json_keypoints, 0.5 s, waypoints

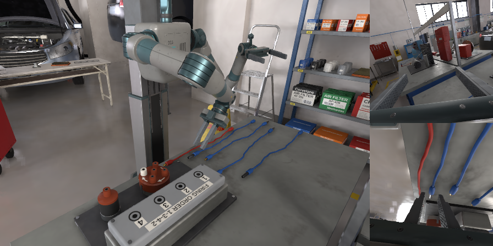R 438 -219 47, -10 -67 -73, 99 -14 0, 34. L 553 271 379, 85 -52 -7, -52 -85 -10, 128. Base. Camera 913 -937 573, -55 71 -44, 79 62 1
{"right": {"points": [449.4, -137.6, 135.2, 410.8, -214.7, 47.6, 464.3, -222.3, 47.3]}, "left": {"points": [450.2, 332.7, 387.3, 514.1, 208.0, 371.3, 591.2, 333.5, 386.3]}, "base": [0.0, 0.0, 0.000]}

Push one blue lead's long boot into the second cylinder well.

{"right": {"points": [448.3, -149.9, 102.2, 410.0, -228.7, 16.0, 463.4, -236.3, 16.1]}, "left": {"points": [450.2, 332.7, 387.3, 514.2, 208.1, 371.1, 591.2, 333.6, 386.4]}, "base": [0.1, 0.0, 0.000]}
